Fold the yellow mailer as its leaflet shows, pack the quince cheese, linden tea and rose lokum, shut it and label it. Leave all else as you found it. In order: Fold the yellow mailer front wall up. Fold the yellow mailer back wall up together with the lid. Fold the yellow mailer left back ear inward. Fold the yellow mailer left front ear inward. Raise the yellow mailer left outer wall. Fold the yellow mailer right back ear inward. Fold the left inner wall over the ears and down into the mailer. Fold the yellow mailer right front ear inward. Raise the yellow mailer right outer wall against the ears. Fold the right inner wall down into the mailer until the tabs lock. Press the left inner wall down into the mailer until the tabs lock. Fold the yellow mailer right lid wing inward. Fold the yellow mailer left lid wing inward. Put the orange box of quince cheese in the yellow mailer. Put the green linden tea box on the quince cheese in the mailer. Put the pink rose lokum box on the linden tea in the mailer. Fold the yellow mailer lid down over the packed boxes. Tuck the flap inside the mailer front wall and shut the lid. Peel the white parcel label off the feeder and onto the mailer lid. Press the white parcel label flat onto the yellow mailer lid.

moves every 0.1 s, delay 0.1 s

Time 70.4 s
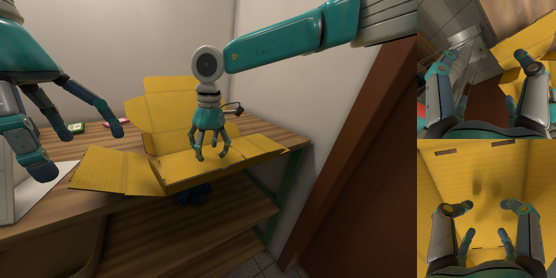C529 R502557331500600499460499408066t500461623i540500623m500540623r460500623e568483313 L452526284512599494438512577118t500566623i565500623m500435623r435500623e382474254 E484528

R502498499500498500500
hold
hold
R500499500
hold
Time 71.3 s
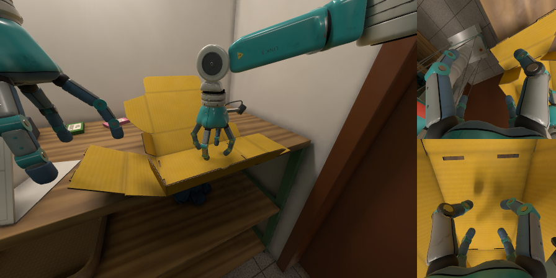C529 R503556331500600499465499406066t500461623i540500623m500540623r460500623e571482313 L453526284512599494438512577118t500566623i565500623m500435623r435500623e382474254 E484528

hold
R507487507499495501500t500491500i508500500m500508500r492500500
R515475517498489501500t500483500i516500500m500516500r484500500 L502499502500499500500
R524475529497483502500t500481500i519500500m500519500r481500500 L514501516500493502500
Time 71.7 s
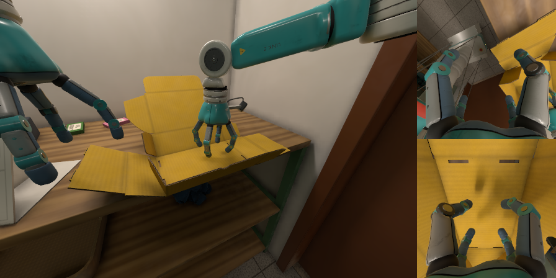C529 R506553334499600498470498405073t500457624i543500623m500543623r457500623e572481313 L453526284512599494438512577118t500566623i565500623m500435623r435500623e382474254 E484528

R529483536496479503500 L527504532500487504500
R533487541496478503500 L533505540500484505500
R533487540496477504500 L533505540501484504500
R531488539497477505500 L532505538502484504500
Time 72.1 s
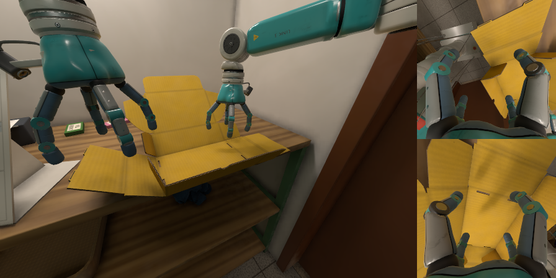C529 R520545352497599490505490401105t500441624i559500623m500559623r441500623e577478312 L466528300507600496421508561118t500566623i565500623m500435623r435500623e399475266 E484528

R527492538498480506500 L532505537502484504500
R516504534500487509500 L532507539502484504500
R504513526501494510500 L530511537502484504500
R500511513502498507500 L523521528502488503500
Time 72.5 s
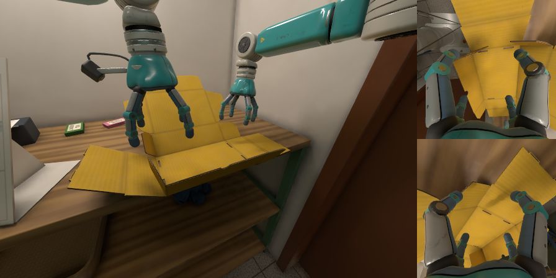C529 R527546367487598486526490404106t500441623i560500623m500560623r440500623e571483312 L479532317501600499409501541118t500566623i565500623m500435623r435500623e421476274 E484528

L515531518501492501500
R500498500 L507538509501496500500e519519502
L502541502
L500541500
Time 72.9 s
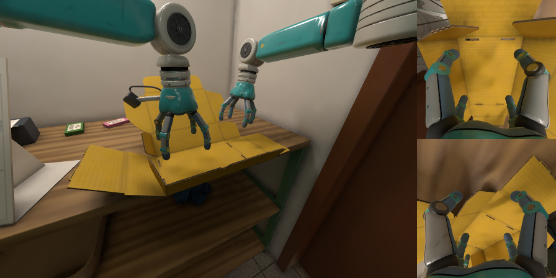C529 R526547368484598487527492404106t500441623i560500623m500560623r440500623e571483312 L483546323500600500406500534118t500566623i565500623m500435623r435500623e430481275 E484528

R500500499 L500538499
R500508499 L501528499
R499516499 L501518499
R497517497 L500514499
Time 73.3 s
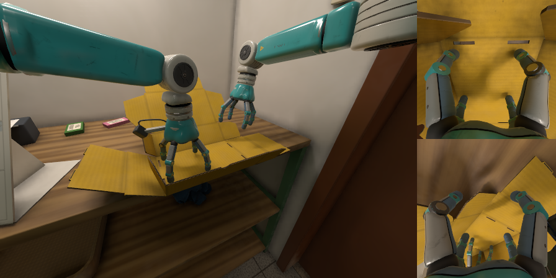C529 R526551368484598487527492404106t500441623i560500623m500560623r440500623e569486312 L483562323500600500406500534118t500566623i565500623m500435623r435500623e433492274 E484528

R497515495 L500512499
R496513494 L500512498
R496512495 Lr499500500
hold
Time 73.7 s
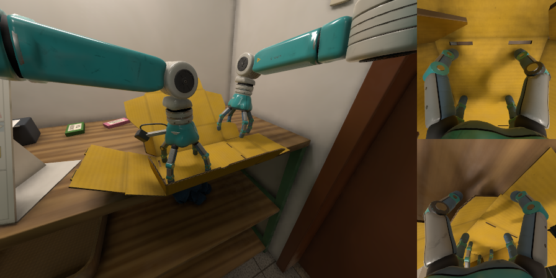C529 R525557366484598488527492404106t500441623i560500623m500560623r440500623e569488312 L483563324500600500406500534118t500566623i567500622m500434623r435500623e434493274 E484528

R499501500 Lr498500500
hold
Lt500499501i498500501
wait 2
R500500502 Li498500502
Lr497500500
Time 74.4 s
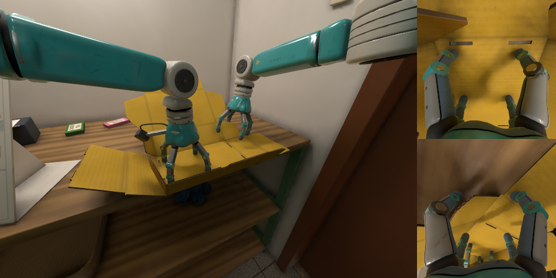C529 R524558366484598488527492404106t500441623i560500623m500560623r440500623e569489312 L483563323500600500406500534119t500566623i566500623m500434623r435500623e434492274 E484528

hold
R500499501
Lt500498500i497500501r497500499
hold
R502496499499500500500 Lr496500499
R505491494496500499500
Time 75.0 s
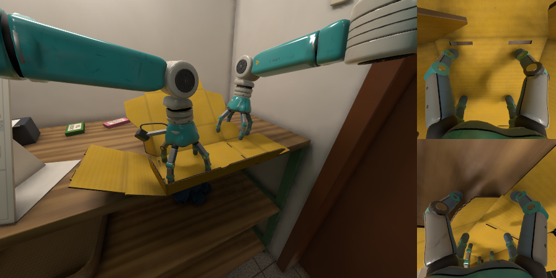C529 R524557366484598487527492404106t500441623i560500623m500560623r440500623e569489312 L484563323500600500406500534118t500566623i566500623m500434623r435500623e434492274 E484528

R506487490495500499500
R506487489496500499500
R506487488
R504488486
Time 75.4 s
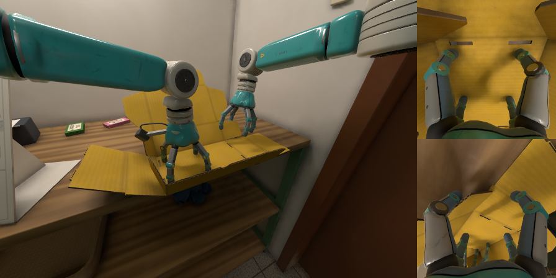C529 R527553362486597482527486405106t500440623i560500623m500560623r440500623e573487312 L484563323500600500406500534119t500566623i566500623m500434623r433500623e434492274 E484528

R502490484 Li496500502r499500500
R500492483501500500500 Lt500498501
R497494483501500501500t500501500 Lr500500501
R494496483502500502500
